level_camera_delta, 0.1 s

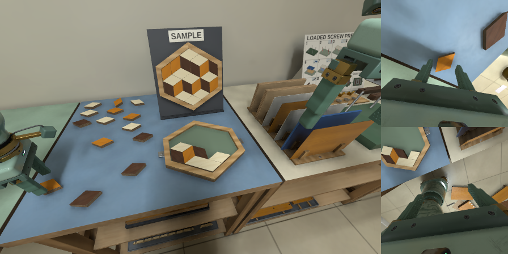R 239 142 174, 0 100 0, 100 0 7, 110. L -407 381 195, 0 100 -1, 48 -1 -88, 55. Base. Camera 422, 0 68 73, 100 0 0

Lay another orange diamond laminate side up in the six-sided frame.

R500500500 L498510497 B500500500
